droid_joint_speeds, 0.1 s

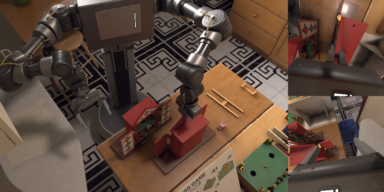R joints 86 45 -76 133 -81 -35 -28, 542 -205 341, 66 24 -71, 34 -94 0, 110. L joints 107 17 -121 81 -67 20 87, 600 190 268, 0 -1 -100, 92 38 0, 10. Torso joints 823. Base. Camera 1151 -151 1314, -56 15 -82, 27 96 -1

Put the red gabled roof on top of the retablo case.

[0.00, 0.00, 0.00, -0.01, 0.00, 0.00, -0.01, 0.00, -0.05, 0.00, -0.01, -0.02, 0.02, -0.03, -0.01, 1.00, 0.000, 0.000, 0.000, 0.00]
